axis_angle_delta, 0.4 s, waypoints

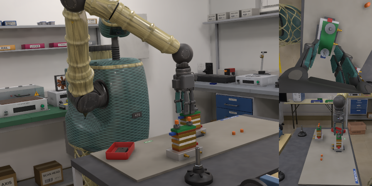R 543 -5 130, 0 0 -100, 98 -18 0, 42. Camera 1482 -972 410, -78 61 -15, 62 78 -6

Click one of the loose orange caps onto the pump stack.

position: 0.7 1.1 3.7; rotation: 0.01 -0.01 1.00 12.2
